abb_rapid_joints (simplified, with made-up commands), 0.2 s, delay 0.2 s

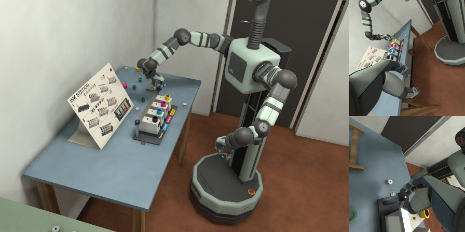R joints 110 3 12 61 69 -81 121, 472 -266 935, 0 -1 -100, -100 2 0, 17, tips 7 24 103, 22 50 104, 4 56 105, -9 36 47. L joints 137 44 -16 72 -35 -73 -98, 454 428 1011, 0 0 -100, 0 100 0, 39, tips 13 -14 105, 20 -65 105, 5 -65 105, -8 -34 56. Torso joints 758. Base. Camera 1070 1144 1864, -37 -72 -59, -91 41 7
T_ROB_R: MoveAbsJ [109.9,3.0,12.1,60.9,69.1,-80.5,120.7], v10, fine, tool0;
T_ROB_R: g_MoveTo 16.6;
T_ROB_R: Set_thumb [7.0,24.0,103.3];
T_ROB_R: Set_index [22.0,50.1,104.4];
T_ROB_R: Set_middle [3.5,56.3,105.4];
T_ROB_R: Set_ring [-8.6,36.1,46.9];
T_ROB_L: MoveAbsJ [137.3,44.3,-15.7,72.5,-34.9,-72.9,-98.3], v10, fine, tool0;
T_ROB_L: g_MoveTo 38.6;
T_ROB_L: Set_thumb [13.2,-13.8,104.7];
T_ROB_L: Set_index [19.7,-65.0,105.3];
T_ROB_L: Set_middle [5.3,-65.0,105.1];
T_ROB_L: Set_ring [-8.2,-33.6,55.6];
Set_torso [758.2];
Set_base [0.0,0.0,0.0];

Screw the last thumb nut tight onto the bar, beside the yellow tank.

T_ROB_R: MoveAbsJ [109.8,3.2,12.9,61.0,69.4,-80.5,121.1], v20, fine, tool0;
T_ROB_R: g_MoveTo 21.5;
T_ROB_R: Set_thumb [7.0,20.6,103.3];
T_ROB_R: Set_index [22.5,53.9,104.4];
T_ROB_R: Set_middle [3.1,59.9,105.9];
T_ROB_R: Set_ring [-8.5,36.1,46.8];
T_ROB_L: MoveAbsJ [137.2,44.4,-15.7,72.3,-34.9,-73.0,-98.3], v10, fine, tool0;
T_ROB_L: g_MoveTo 38.2;
T_ROB_L: Set_thumb [13.4,-13.7,104.6];
T_ROB_L: Set_index [19.7,-65.5,105.3];
T_ROB_L: Set_middle [5.1,-65.1,105.2];
T_ROB_L: Set_ring [-8.2,-33.6,55.7];
Set_base [0.0,-0.1,0.0];
